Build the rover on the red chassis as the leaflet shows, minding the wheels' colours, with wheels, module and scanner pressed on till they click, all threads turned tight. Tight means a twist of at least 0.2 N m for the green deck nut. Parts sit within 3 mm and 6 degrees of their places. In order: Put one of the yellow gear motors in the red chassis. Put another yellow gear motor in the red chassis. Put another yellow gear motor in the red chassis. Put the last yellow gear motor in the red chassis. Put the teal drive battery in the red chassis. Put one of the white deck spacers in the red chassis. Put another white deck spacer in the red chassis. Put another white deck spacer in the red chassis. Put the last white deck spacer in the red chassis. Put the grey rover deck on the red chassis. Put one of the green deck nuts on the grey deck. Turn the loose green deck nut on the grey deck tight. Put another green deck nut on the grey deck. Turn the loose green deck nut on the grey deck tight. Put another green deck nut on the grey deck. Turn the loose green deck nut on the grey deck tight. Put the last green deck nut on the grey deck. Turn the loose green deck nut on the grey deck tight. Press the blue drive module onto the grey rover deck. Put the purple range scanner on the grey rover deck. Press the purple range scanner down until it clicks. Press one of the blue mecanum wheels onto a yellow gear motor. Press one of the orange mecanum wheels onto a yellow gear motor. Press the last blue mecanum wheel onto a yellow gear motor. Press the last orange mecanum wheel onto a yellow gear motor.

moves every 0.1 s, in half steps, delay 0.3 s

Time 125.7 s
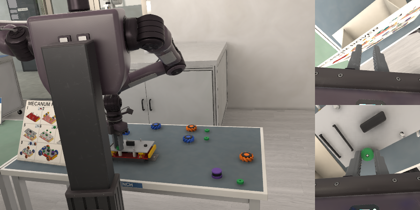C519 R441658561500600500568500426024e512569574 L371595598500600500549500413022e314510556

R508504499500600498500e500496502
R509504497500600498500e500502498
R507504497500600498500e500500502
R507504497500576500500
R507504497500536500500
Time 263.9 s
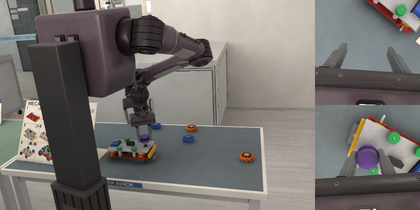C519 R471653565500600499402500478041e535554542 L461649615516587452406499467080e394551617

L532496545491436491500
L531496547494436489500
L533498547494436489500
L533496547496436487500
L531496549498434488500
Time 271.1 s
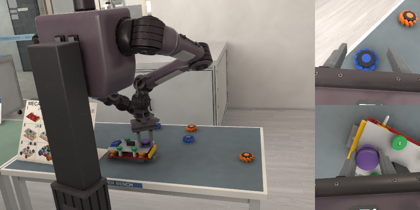C519 R472659565500600500402500478041e534557541 L484660651577558527534500406080e375580597

R500488498
R500472498
R500464498
R500460498
R502468498
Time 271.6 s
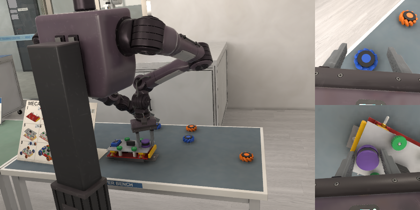C519 R472659565500600500402500478051e534557541 L484660651577558527534500406080e375580597

hold
R500496498
hold
hold
R500500498500500500460
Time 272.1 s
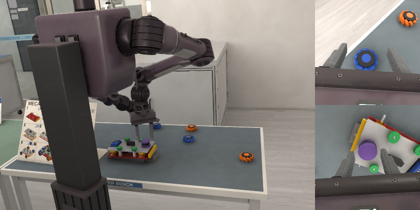C519 R472651565500600500402500478051e536554541 L484660651577558527534500406080e375580597

R500500498500500500460
R501500496500500500460
hold
R500498498502500500460
R500498498502500500467
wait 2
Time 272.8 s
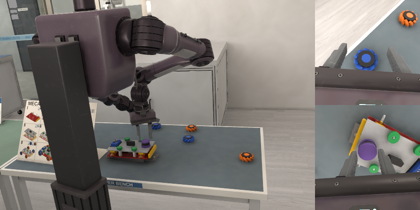C519 R472651565500600500402500478034e536554541 L484660651577558527534500406080e375580597

R500506498
R500518498
R501526496
R501528496
R503532496e491508503
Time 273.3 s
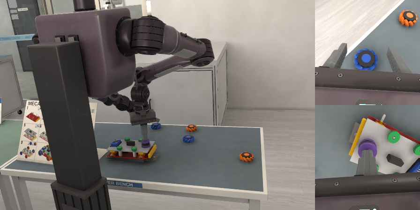C519 R472651565500600500402500478000e536554541 L484660651577558527534500406080e375580597

Re491510503
hold
hold
hold
R503520496
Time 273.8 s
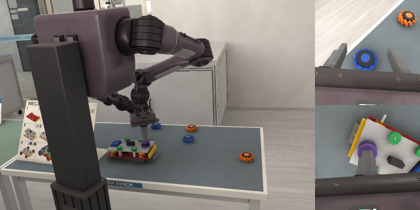C519 R472653565500600501402500478000e535554541 L484660650577558528534500406080e376580597

R501508496
R501496496
R501486496
R501484496
R501492496500500500500
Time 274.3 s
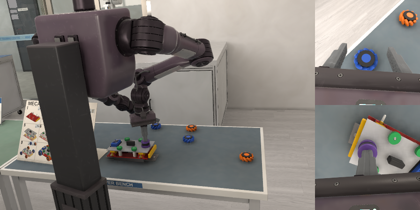C519 R472653565500600500402500478000e535554541 L484660651577558527534500406080e375581597

hold
hold
R500498498500500500540
R501498496500500500540
R501500496500500500540
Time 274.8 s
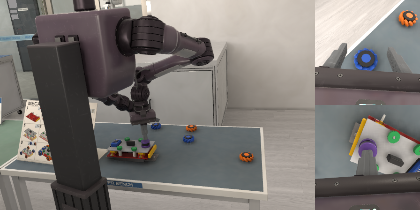C519 R472651565500600500402500478000e536553541 L484660651577558527534500406080e375580597

R501500496500500500540
R500500498500500500540
R500500498500500500540
R500498498500500500528
hold
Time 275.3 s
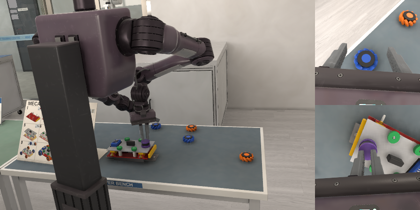C519 R472651565500600500402500478019e536553541 L484660651577558527534500406080e375580597

hold
hold
R501504496
R501518496
R500534498
R500536498
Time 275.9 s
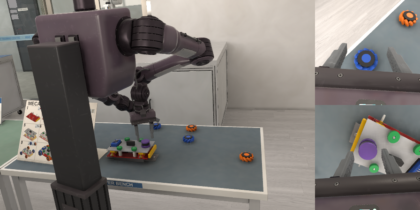C519 R472651565500600500402500478055e536553541 L484660651577558527534500406080e375580597

R501528496
R500514498502500500500
R500504498
hold
hold
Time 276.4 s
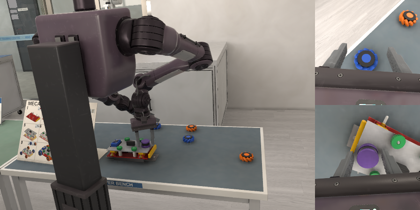C519 R472658565500600500402500478055e534557541 L484660651577558527534500406080e375580597

R501500496500500500460
R500500498500500500460
R500498498500500500460
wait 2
R501500496500500500460
R500500498500500500490
R500500498500500500490
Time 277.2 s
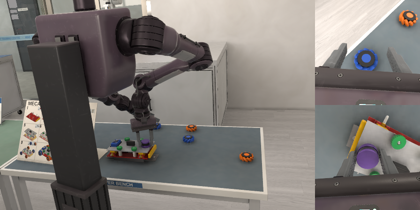C519 R472659565500600500402500478041e534557541 L484660651577558527534500406080e375580597

R500500498500500500490
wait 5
R501496496
R501492496
hold
R500492498
hold
hold
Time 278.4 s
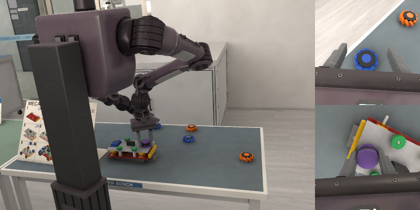C519 R472658565500600500402500478041e534557541 L484660651577558527534500406080e375580597

R500482498
R500468498
R500476498
hold
R501498496
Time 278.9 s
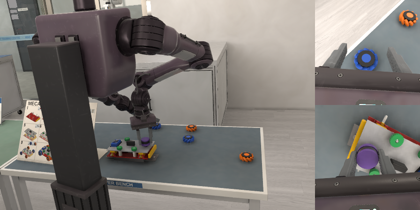C519 R472655565500600500402500478041e535556541 L484660651577558527534500406080e375580597

hold
R500500498
R500508498502500500500
R500516498
R503520496e496504501
R501518496
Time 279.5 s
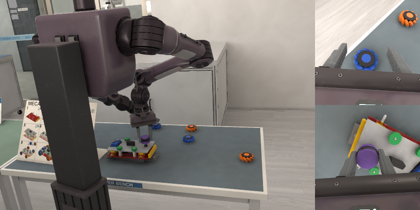C519 R472653565500600500402500478041e535555541 L484660651577558527534500406080e375580597

R500510500
hold
hold
hold
R500502498
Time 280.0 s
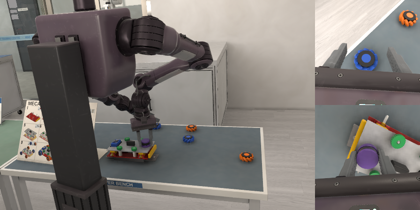C519 R472658565500600500402500478041e534557541 L484660651577558527534500406080e375580597

R500504498
hold
hold
R500502498500500500510
hold
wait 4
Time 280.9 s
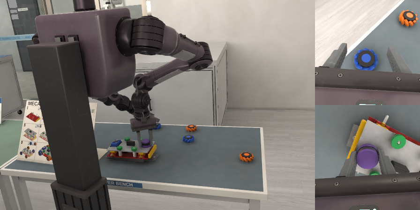C519 R472658565500600500402500478041e534557541 L484660651577558527534500406080e375580597

R501490496
R501476496
R501466496
R500462498
R500470498
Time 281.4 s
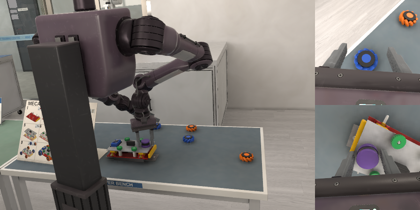C519 R472658565500600500402500478051e534557541 L484660651577558527534500406080e375580597

hold
hold
hold
R500498498500500500460
R500498498500500500460
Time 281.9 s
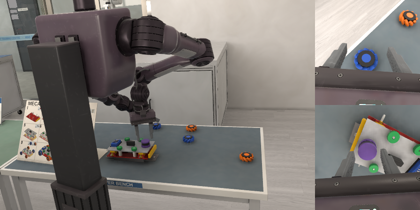C519 R472651565500600500402500478051e536554541 L484660651577558527534500406080e375580597

R500498498502500500460
hold
R501500496500500500460
R501500496500500500467
hold
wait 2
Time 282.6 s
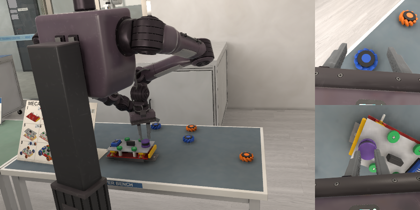C519 R472651565500600500402500478019e536554541 L484660651577558527534500406080e375580597

hold
R502506498
R502518498
R500526498
R500528498
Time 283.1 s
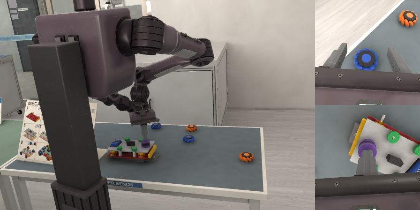C519 R472651565500600500402500478000e536554541 L484660651577558527534500406080e375580597

R500532498
hold
hold
hold
hold
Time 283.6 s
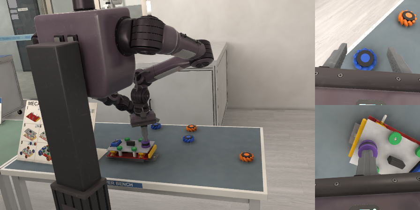C519 R472653565500600501402500478000e535555541 L484660650577558528534500406080e375580597

R500520498
R500508498e500498502
R500496498
R498484498
R499484496
hold
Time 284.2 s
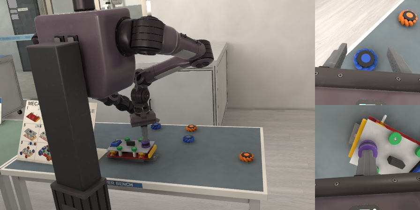C519 R472653565500600500402500478000e535554541 L484660651577558527534500406080e375581597

hold
hold
R500500498500500500540
R500498498500500500540
R500498498500500500540
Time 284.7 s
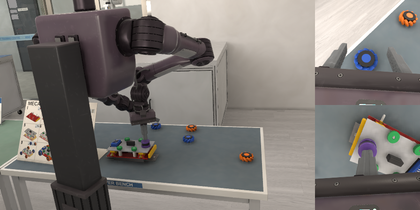C519 R472651565500600500402500478000e536553541 L484660651577558527534500406080e375580597

R500500498500500500540
R500500498500500500540
R501500496500500500531
hold
hold
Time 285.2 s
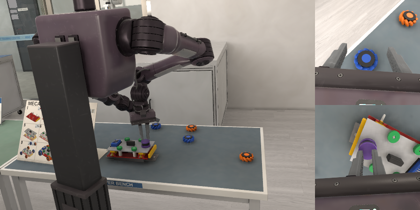C519 R472651565500600500402500478024e536553541 L484660651577558527534500406080e375580597

R500502498
R500516498
R500532498
R500536498
R501530496
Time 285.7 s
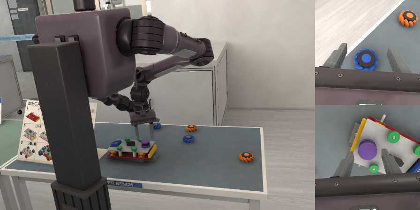C519 R472651565500600500402500478055e536553541 L484660651577558527534500406080e375580597

R500516498
hold
hold
R501498496
R501498496500500500460
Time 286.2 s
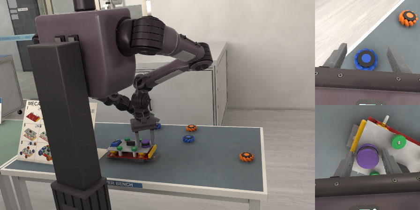C519 R472659565500600500402500478055e534558541 L484660651577558527534500406080e375580597

R500498498500500500460
R500500498500500500460
hold
R501498496500500500460
R501498496502500500490
R501498496502500500490
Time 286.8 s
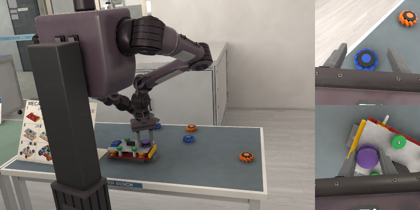C519 R472659565500600500402500478041e534558541 L484660651577558527534500406080e375580597

R500498498500500500490
hold
hold
hold
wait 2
R501496496
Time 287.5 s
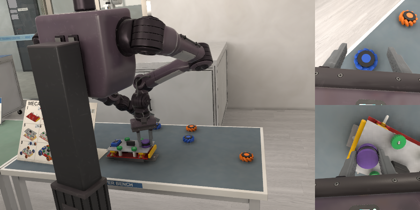C519 R472659565500600500402500478041e534558540 L484660651577558527534500406080e375580597

R501494496
hold
hold
R500496498
R500498498
R500498498
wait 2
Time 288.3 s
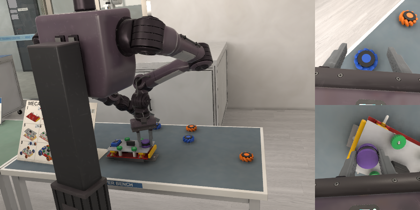C519 R472659565500600500402500479041e534558540 L484660651577558527534500406080e375580597

L499524496
L497550495
L499554496
L500542498502498498500
L501522496
hold
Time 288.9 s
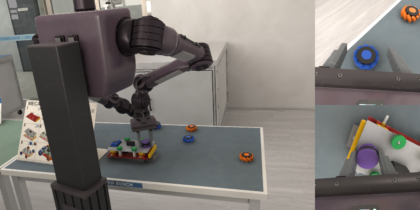C519 R472659565500600500402500479041e534558540 L483666650577558527534499406080e378583596

L500498498
hold
R500498498500500500532 L500498498500500500460
L498498498500500500460
L498498498500500500460
hold
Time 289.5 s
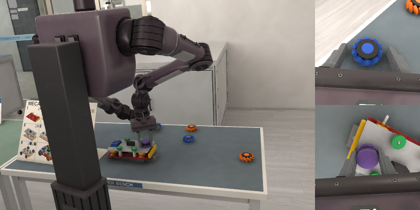C519 R472659565500600500402500479041e534558540 L484672650577557528534500406080e382585594

L500498498500500502460
L501496496500500502460
R502492498502500500500 L498490498500500502490
R508456501516500504500e532472487 L490458497496502512490e474470524
R520422503527500506500 L475426494492502523490
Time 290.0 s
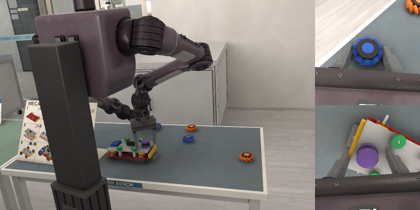C519 R472658565500600500402500479073e534558540 L483672651577557528534500406058e382585594

R554440504531498507500 L441428487490506529500
R587478503531498507500 L412448481490510529500
R605502504529498506500e583468375 L399462483492510527500
R609510502525496508500e564468372 L397468483492510525500
R609512504525496508500e547472374 L395472482492512525500
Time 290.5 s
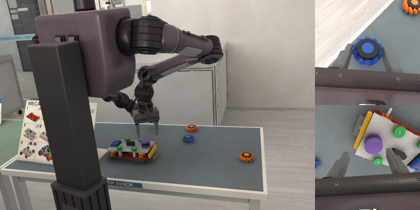C519 R478647566496599517402500478073e546550532 L476660649568570523532500405058e371576600

R607512504527498506500e529488373 L393470484492512525500
R609510504527498506500e514498379 L391470484494510527500
R609510502525496506500e504496406 L391470484494510527500
R607510502525496506500e500492433 L393470484494512525500
R607510504525498506500e497496453 L393470484494512525500
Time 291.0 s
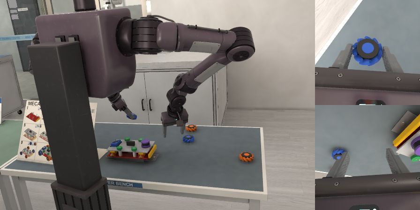C519 R507649568489591541403500476073e562543497 L448651645550586512523500403058e354561601

R607510504525498508500e495504465 L391468484496510528500
R607510504525498508500e494512473 L391468484496510528500
R605508502525498508500e495518491 L393468484496510526500
R603512501525498508500 L393472484496510526500
R592526504527498506500 L401490487498510528500
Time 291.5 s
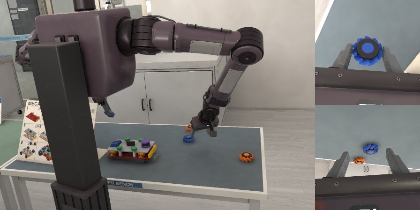C519 R538652569483577561404500473073e562542477 L418643641528596504513500401058e343547599

R576538503525498506500 L415508489498510528500
R540528500516498504500 L451510493497506518500
R510508500 L484502498
hold
R496498497500502500500
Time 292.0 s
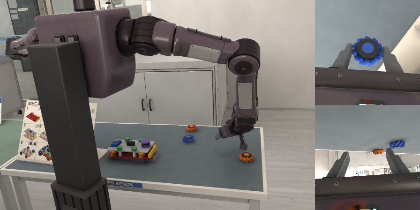C519 R565659570476559577404500470073e560552480 L391639638503600500503500400058e337540595

hold
L500500498
hold
hold
L498502500
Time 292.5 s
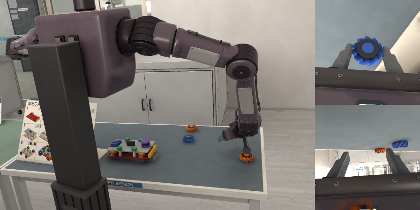C519 R566660570476557579404500471073e559554481 L389639637500600499503499400058e337540595

R498498500
hold
hold
hold
B499496495
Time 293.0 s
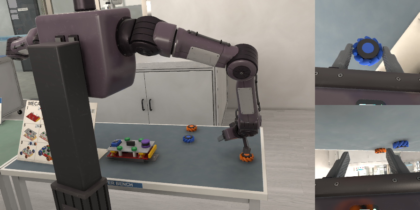C519 R566660570476557579404500471073e559554481 L389640638500600499503499400058e337540595

B495486481
L503496494502500502500 B491476466
B490471459
B492475466
B496487483
hold
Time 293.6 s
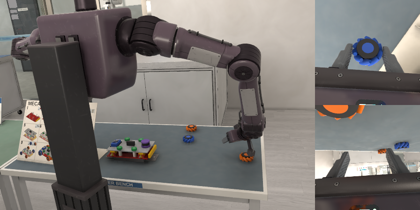C519 R572660560480557579403500476073e562554469 L399641636500600499497499400058e346540595

hold
hold
hold
hold
hold
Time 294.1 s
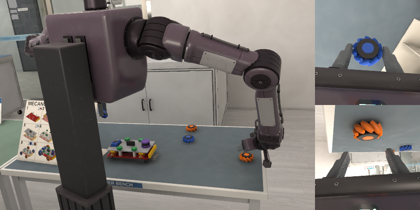C519 R581660544485557581402500482073e564554456 L413640632499600500491500400058e357540595

hold
hold
hold
R494524501500500500508
R494550499498500500500
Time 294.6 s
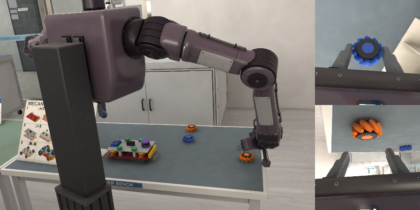C519 R581660544485557581402500482073e564554456 L414639631499600500491500400058e357540596

R496554497
R500542498
R498524498
hold
hold
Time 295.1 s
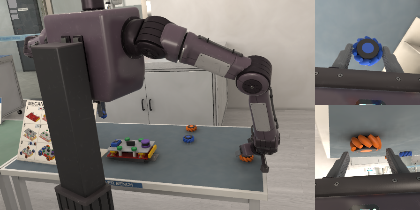C519 R580669544485558580402500482073e562561460 L413640632499600500491500400058e357540595

hold
hold
hold
hold
hold
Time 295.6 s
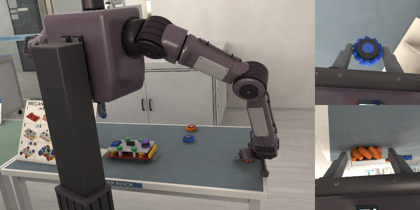C519 R580672544485558580402500482081e560564462 L413640632499600500491500400058e357540595

R501498496
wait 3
R498498500500500500460
R498498500500500500460
R500498498500500498460
hold
hold
R498498498502500500460
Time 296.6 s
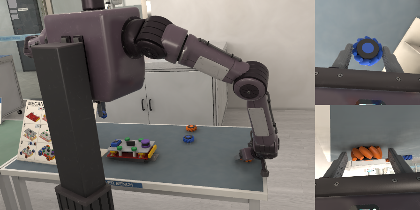C519 R580672544485558580402500482081e561564462 L413640632499600500491500400058e357540595

R498498498502500500490
R498498500500500500490
R494478497492498499490 L514502488500490502500
R488444488480494497500 L543512470499472506500
R466436469473482494500 L567518455500460512500
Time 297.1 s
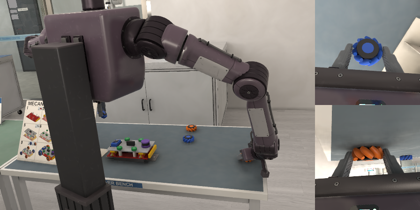C519 R581672544486557581402500482059e560564461 L413640632499600500491500400058e357540595

R433462446473466492500 L579522447498452516500e580560536
R413486430475456492500 L584524442495448518500e599546543
R406498427475452490500e500470474 L584524440495446519500e611530543
R406500425477450489500e496482475 L584522442493446519500e618518538
R406500425480450487500e495486477 L584522440489446517500e619510528
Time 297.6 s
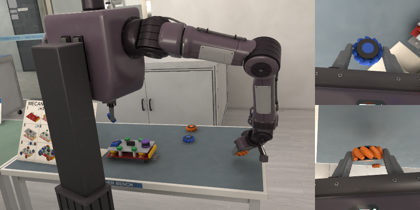C519 R570661536477573564406501465059e566546454 L429645621490599496525499403058e368550601

R408498426480450485500 L584522438488446514500e616504519
R408500426480450483500 L586524438488446514500e612502509
R410500428485452482500e496498487 L586522438486446512500e607502500
R412498428487452480500e494504487 L588522438484446510500e598504490
R414498428487452478500e497504495 L582528441482450509500e594510482
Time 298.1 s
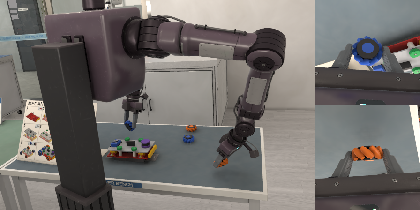C519 R545661515464587533433501426059e565540446 L453652605479596479569499428058e399554610

R415498431489452478500e498508500 L571540448478456511500e592522469
R413498432493452477500e498516502 L552552463476468509500e588538454
R414498437496452475500e499522508 L521564479479486507500e588540440
R417498447496452475500e499534518 L501554492485496504500e573530444
R422498464500452474500e501550536 L498524502e537514467
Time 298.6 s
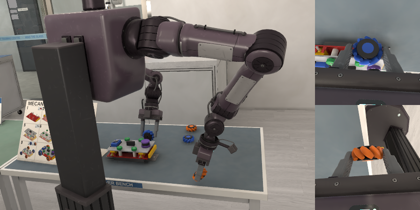C519 R521661496474596507474500404059e564540443 L476661589483587454594500467058e426557606

R425498489502450474500e503564563 Le510506487
R431498518504450474500e496580592
R437498545506450475500e480594608
R443498568508452475500e453612600
R445498585511452477500e424620576
